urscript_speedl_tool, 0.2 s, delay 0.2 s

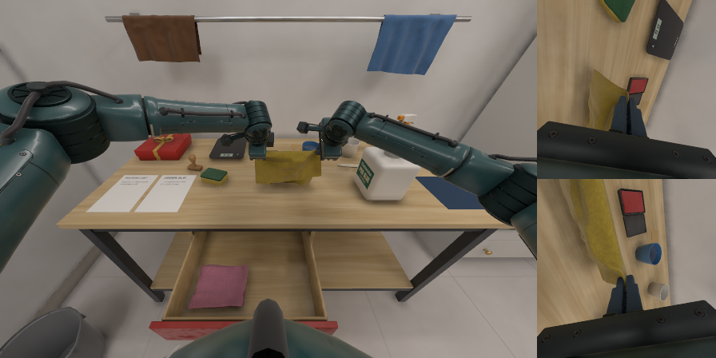R 172 295 531, 0 74 67, -1 -67 74, 3. L -31 296 532, -2 75 66, 1 -66 75, 3. Base. Head 0 38. Camera 1216, 0 62 79, 100 0 0

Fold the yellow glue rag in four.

speedl(in_tool([0.001, -0.072, -0.001, 0.00, 0.00, 0.00]), a=5) # right
rq_move(247) # right
speedl(in_tool([0.002, -0.073, -0.001, 0.00, 0.00, 0.00]), a=5) # left
rq_move(247) # left
set_base([0.000, 0.000, 0.00])
set_head([0.00, 0.00])
